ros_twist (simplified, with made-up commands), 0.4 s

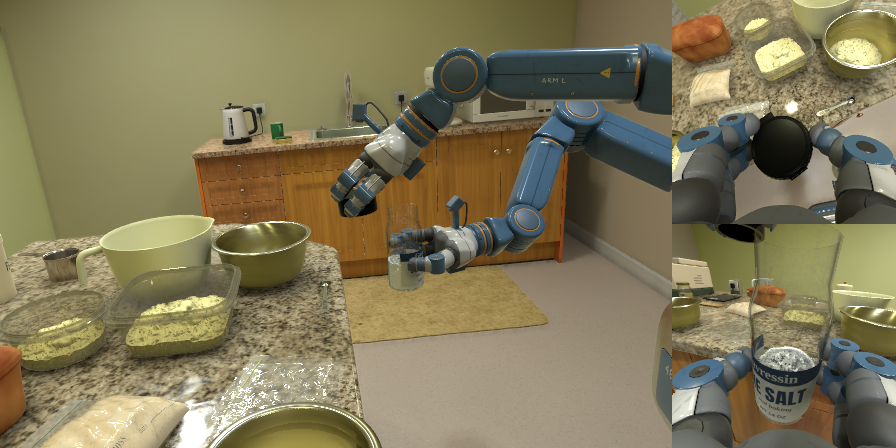R 651 15 1009, 91 41 -5, 41 -91 0, 53, tips 0 -36 115, 15 39 117, -16 39 117. L 727 110 1149, 70 -3 -71, -18 -97 -14, 47, tips 0 35 115, 15 -31 117, -16 -38 118. Camera 651 841 1338, 14 -94 -30, -99 -12 -8

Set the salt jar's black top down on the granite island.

right_twist: {linear: {x: 0.199, y: -0.062, z: 0.000}, angular: {x: 0.00, y: 0.01, z: -0.21}}
right_gripper: {position: 0.038}
right_thumb: {thumb_x: 0.000, thumb_y: 0.000, thumb_z: 0.000}
right_index: {index_x: 0.000, index_y: 0.000, index_z: 0.000}
right_middle: {middle_x: 0.000, middle_y: 0.000, middle_z: 0.000}
left_twist: {linear: {x: 0.103, y: 0.025, z: -0.200}, angular: {x: -0.01, y: 0.00, z: -0.05}}
left_gripper: {position: 0.032}
left_thumb: {thumb_x: 0.000, thumb_y: 0.004, thumb_z: 0.001}
left_index: {index_x: -0.001, index_y: -0.002, index_z: -0.002}
left_middle: {middle_x: 0.002, middle_y: -0.009, middle_z: 0.003}
